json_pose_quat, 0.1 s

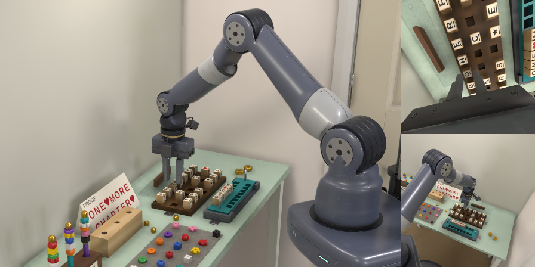R 280 -499 59, -1 0 -100, -67 75 1, 27. Base. Camera 940 1095 836, -40 -85 -35, -91 42 2
{"arm": {"position": [0.280, -0.499, 0.059], "rotation": [0.002, 0.357, -0.934, -0.003], "gripper": 0.027}, "base": [0.000, 0.000, 0.000]}

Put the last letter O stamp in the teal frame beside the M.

{"arm": {"position": [0.282, -0.500, 0.041], "rotation": [0.000, 0.357, -0.934, 0.000]}}
